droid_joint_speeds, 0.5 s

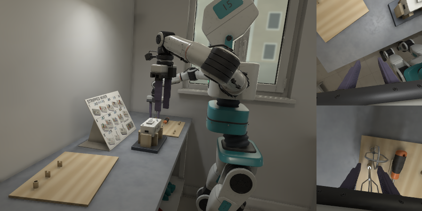R joints 90 54 -115 56 -76 70 92, 530 -504 51, 0 0 -100, -100 4 0, 52. L joints 133 74 -106 124 -66 104 33, 324 317 308, 0 -1 -100, -31 -95 1, 55. Torso joints 374. Base. Camera 167 1175 486, 19 -96 -20, -98 -21 6

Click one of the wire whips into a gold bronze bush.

[0.00, 0.01, 0.00, 0.02, -0.01, 0.00, 0.02, 0.59, 0.00, 0.00, 0.00, 0.00, 0.00, 0.00, 0.00, 0.57, 0.000, 0.000, 0.000, 0.000]
